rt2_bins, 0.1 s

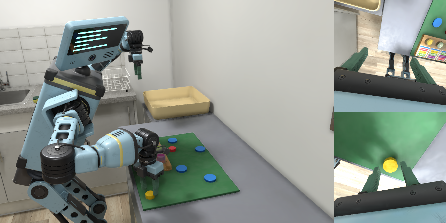R 314 -467 46, 0 0 -100, 61 -79 0, 48. L 398 216 327, 0 0 -100, 0 -100 0, 100. Base. Camera 170 -1415 717, 22 91 -35, 97 -25 -4

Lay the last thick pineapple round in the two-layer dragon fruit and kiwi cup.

0 127 127 123 128 128 128 143 128 128 128 128 128 128 23 128 128 128
